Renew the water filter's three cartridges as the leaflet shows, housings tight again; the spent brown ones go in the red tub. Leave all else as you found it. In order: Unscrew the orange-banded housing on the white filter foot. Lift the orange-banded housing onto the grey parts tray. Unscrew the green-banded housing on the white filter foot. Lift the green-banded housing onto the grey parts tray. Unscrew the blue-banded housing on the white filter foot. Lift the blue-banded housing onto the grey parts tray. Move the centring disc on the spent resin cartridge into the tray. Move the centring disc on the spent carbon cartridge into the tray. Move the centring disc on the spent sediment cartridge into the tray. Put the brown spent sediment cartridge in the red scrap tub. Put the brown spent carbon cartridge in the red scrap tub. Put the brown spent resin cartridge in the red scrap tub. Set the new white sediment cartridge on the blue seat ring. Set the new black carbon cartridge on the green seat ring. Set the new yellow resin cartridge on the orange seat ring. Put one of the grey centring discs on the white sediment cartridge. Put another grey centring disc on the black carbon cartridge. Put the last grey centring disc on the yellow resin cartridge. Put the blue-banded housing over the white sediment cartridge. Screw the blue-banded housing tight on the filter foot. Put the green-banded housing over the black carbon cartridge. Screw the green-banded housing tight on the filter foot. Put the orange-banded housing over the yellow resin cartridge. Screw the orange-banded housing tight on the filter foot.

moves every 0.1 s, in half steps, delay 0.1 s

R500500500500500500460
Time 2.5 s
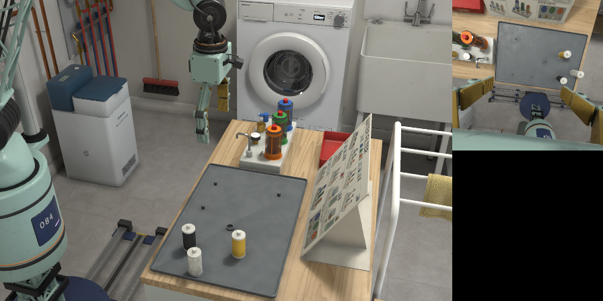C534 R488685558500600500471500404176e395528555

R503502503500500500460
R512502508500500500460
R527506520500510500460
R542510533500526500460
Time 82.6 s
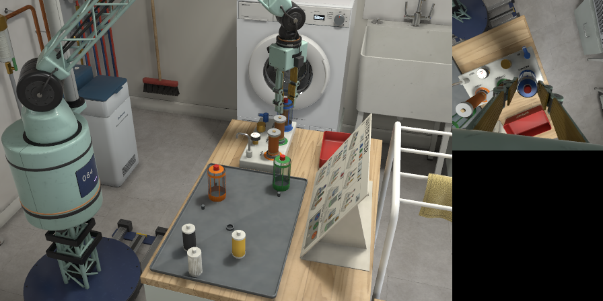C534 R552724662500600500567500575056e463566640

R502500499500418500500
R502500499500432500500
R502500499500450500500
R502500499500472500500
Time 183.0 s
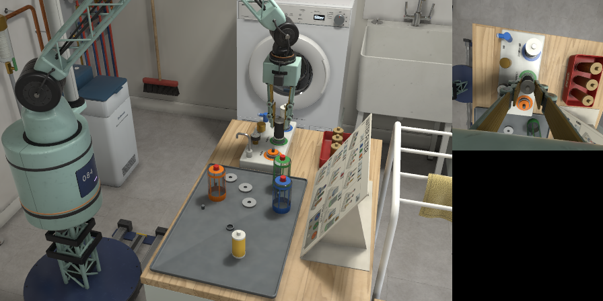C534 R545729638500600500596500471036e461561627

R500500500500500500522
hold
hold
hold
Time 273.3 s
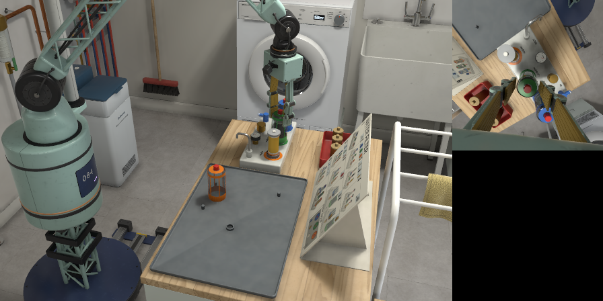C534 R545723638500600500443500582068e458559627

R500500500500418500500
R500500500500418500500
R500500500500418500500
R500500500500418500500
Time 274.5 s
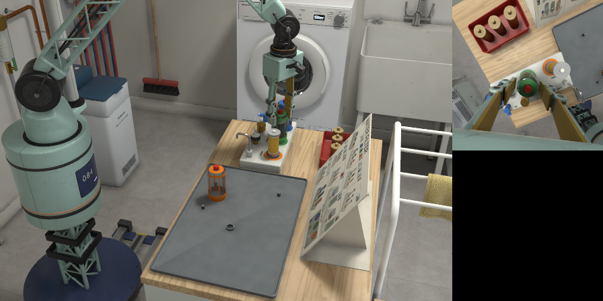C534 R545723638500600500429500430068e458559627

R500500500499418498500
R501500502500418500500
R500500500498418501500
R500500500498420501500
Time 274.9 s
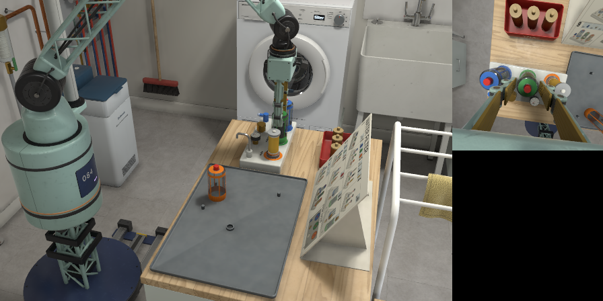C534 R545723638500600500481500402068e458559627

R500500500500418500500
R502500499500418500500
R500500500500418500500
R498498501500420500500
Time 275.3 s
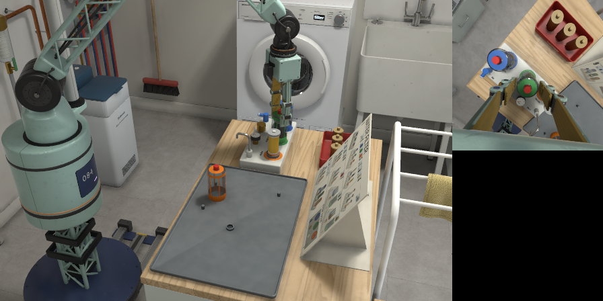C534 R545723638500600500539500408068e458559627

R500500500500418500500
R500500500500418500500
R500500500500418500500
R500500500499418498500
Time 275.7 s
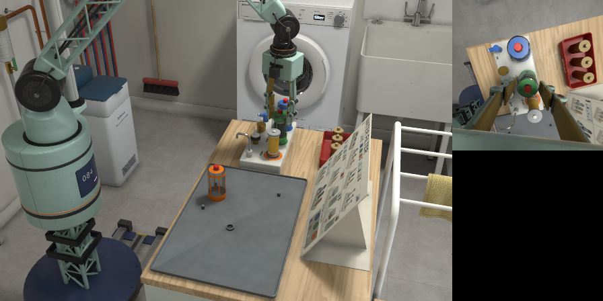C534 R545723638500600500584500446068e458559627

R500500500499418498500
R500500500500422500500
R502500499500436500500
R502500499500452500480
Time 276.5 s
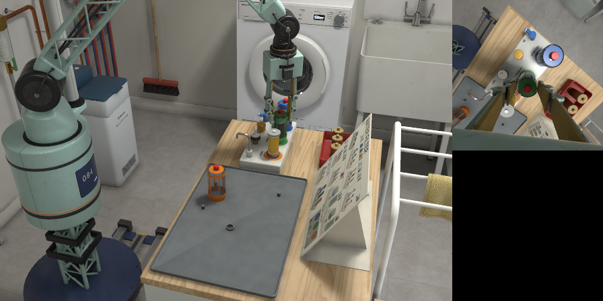C534 R545723638500600500597500524057e458559627

R500500500500558500500
R500500500500576500500
R500500500500582500500
R500500500500582500500
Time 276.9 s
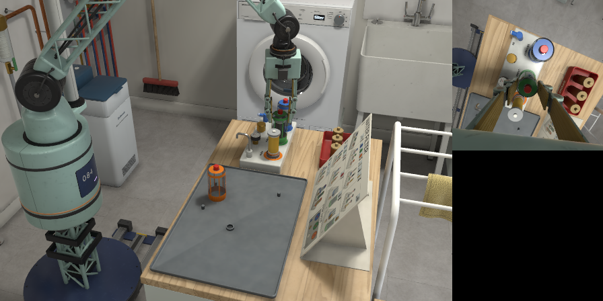C534 R545723638500600500599500487057e458559627

R500500500500582500500
R500500500500582500500
R500500500500582500500
R500500500500582500500
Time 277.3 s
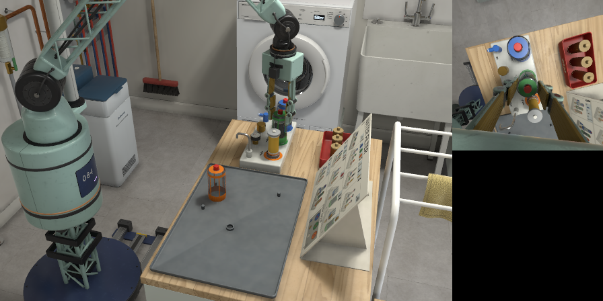C534 R545723638500600500575500433057e458559627

R500500500500582500500
R500500500500582500500
R500500500502582499500
R500500500502582499500
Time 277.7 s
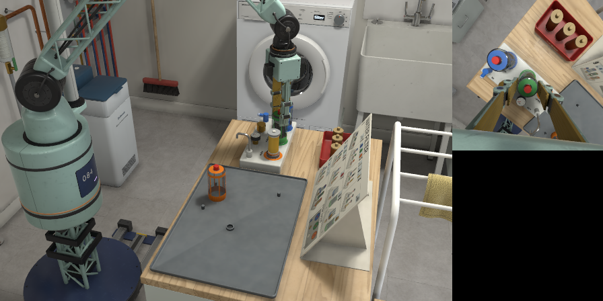C534 R545723638500600500524500403057e458559627

R500500500502582499500
R500500500502584499500
R500500500502582499500
R500500500502582499500
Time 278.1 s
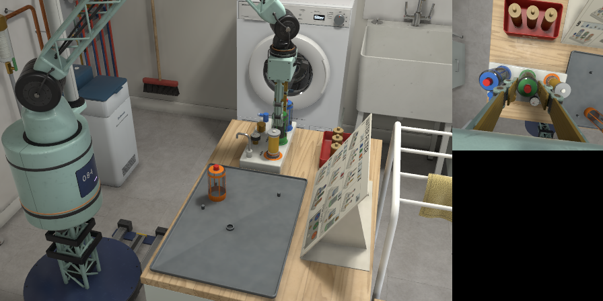C534 R545723638500600499465499406057e458559627

R500500500502582499500
R500500500502584499500
R500500500502582499500
R500500500502582499500
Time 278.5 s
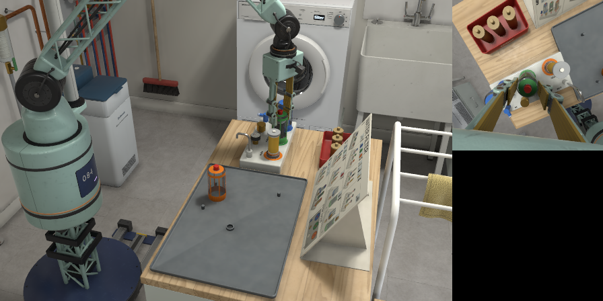C534 R545723638500600499419499442057e459559627

R500500500502582499500
R500500500502582499500
R500500500501582497500
R500500500501582497500
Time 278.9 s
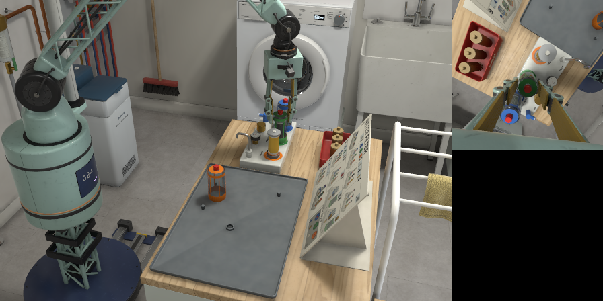C534 R545723638499600500400499498057e459559627

R500500500501584497500
R500500500499582498500
R500500500500582500500
R500500500500580500500
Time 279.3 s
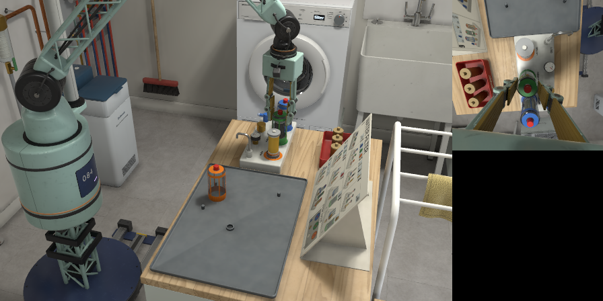C534 R545723638500600500416500555057e459559627

R500500500499566498500
R500500500500548500500
R500500500500526500500
hold
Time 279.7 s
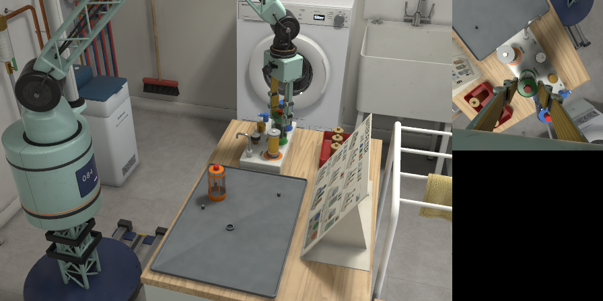C534 R545723638500600500451500587057e459559627

hold
R500500500500498500511
R500500500500494500500
R500500500500482500500
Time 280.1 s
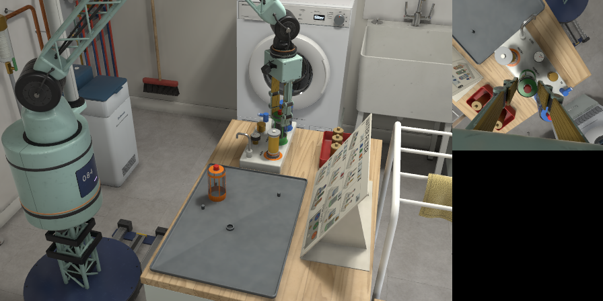C534 R545723638500600500454500589058e459559627

R500500500500464500500
R500500500499444498500
R500500500499428498500
R500500500500418500500
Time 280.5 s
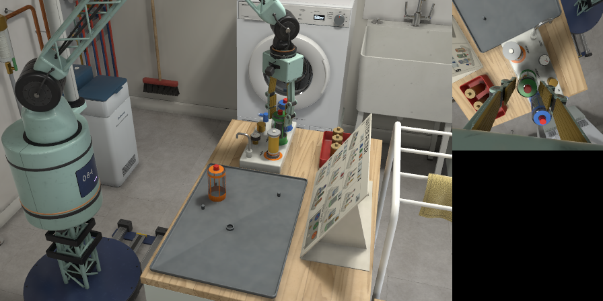C534 R545723638500600500429500571068e458559627

R500500500500416500500
R500500500500418500500
R500498500500418500500
R502500499498418501500
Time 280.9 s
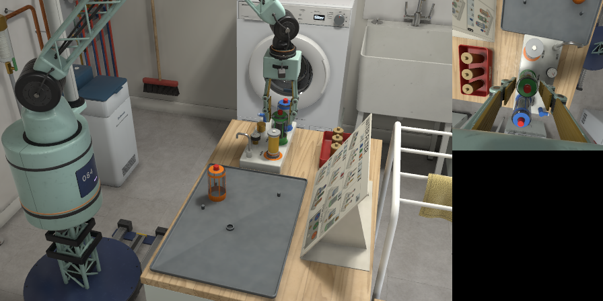C534 R545723638500600500402500518068e458559627

R500500500498418501500
R500500500500418500500
R500500500500418500500
R500502500500418500500
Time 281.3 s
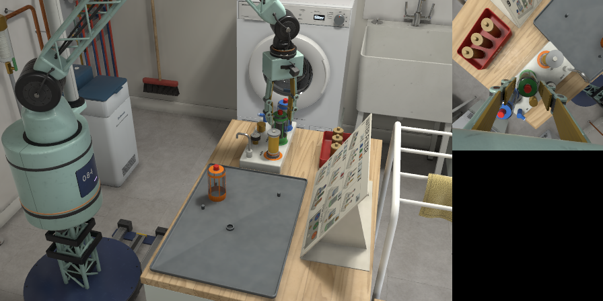C534 R545723638500600500409500459068e458559627

R501500502500418500500
R500500500500420500500
R500500500500420500500
R500500500500418500500
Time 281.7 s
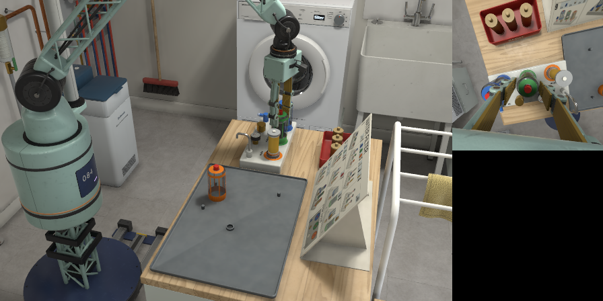C534 R545723638500600500447500415068e459559627

R500500500500418500500
R500500500500418500500
R500500500499418498500
R500500500499418498500
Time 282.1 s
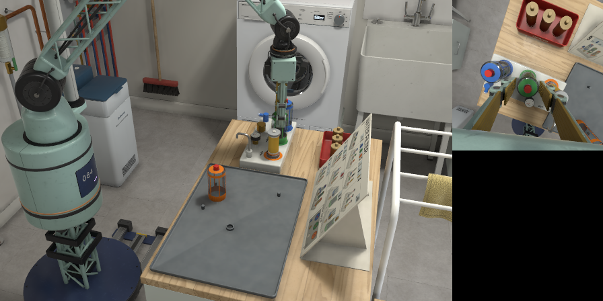C534 R545723638500600500504500400068e459559627

R500500500500418500500
R500500500498418501500
R500500500498418501500
R498498501500418500500
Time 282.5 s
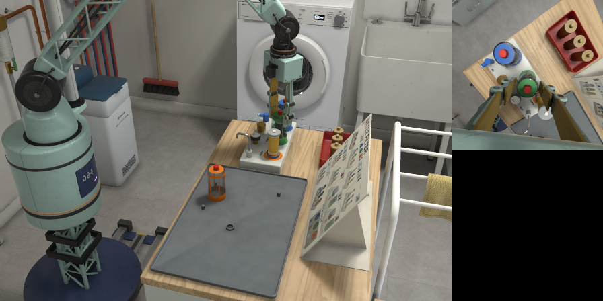C534 R545723638500600500559500419068e458559627

R500500500500418500500
R499500498500418500500
R500500500500418500500
R502500499500418500500
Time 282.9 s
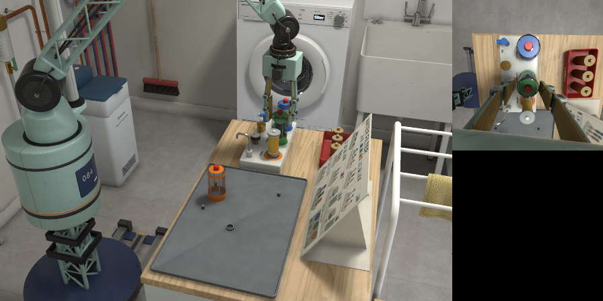C534 R545723638500600500594500467068e458559627

R500500500500422500500
R500500500500434500500
R500500500500452500480
R500500500500474500500
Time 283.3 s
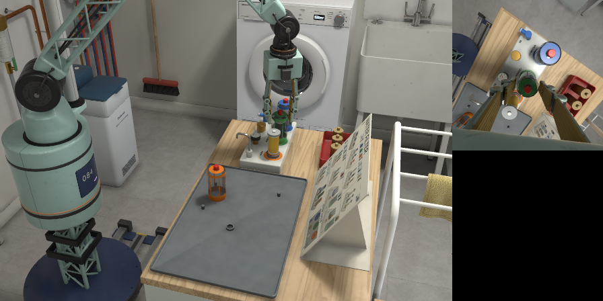C534 R545723638500600500598500518068e458559627

hold
R500500500499514498500
R500500500500536500500
R500500500500558500500
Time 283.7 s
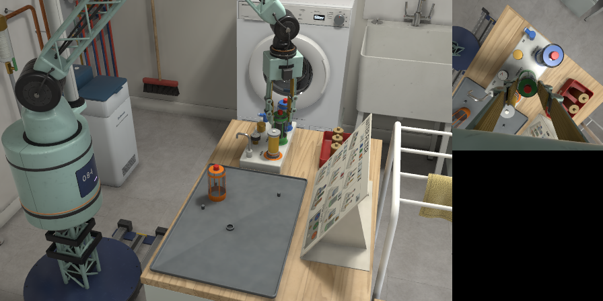C534 R545723638500600500598500519056e458559627

R500500500500574500500
R500502500500582500500
R500502500500584500500
R500502500500582500500
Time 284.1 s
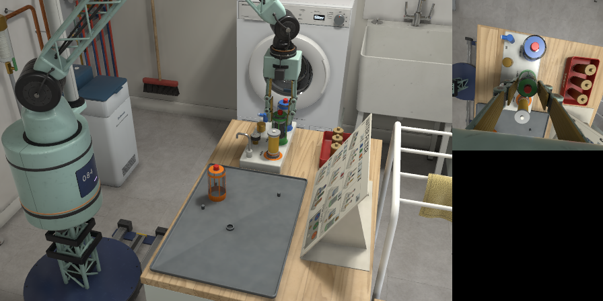C534 R545723638500600500594500467056e458559627

R500500500500582500500
R500500500500582500500
R500500500502584499500
R500500500502584499500
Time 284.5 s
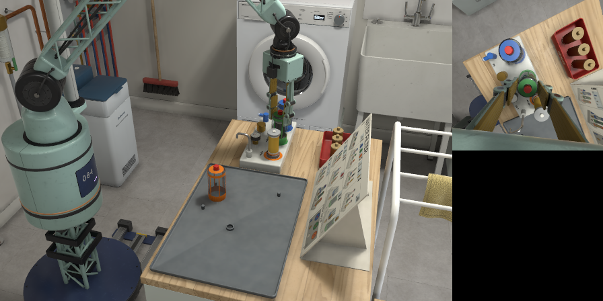C534 R545723638500600500559500419056e459559627

R500502500500584500500
R500500500500582500500
R500500500500582500500
R500502500500582500500
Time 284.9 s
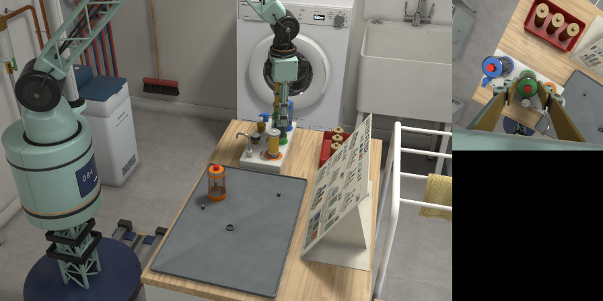C534 R545723638500600500503500400056e459559627

R500502500502582499500
R500502500502582499500
R500500500502584499500
R500502500502584499500
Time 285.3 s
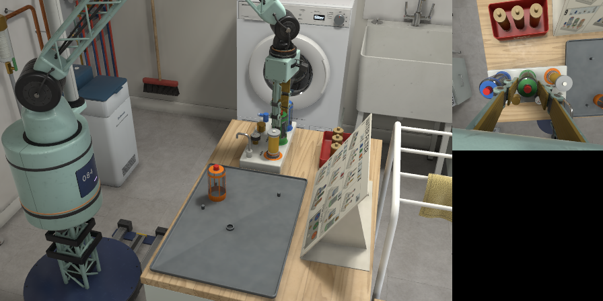C534 R545723638500600500446500416056e459559627

R500502500502582499500
R500502500502582499500
R500500500502582499500
R500500500502582499500
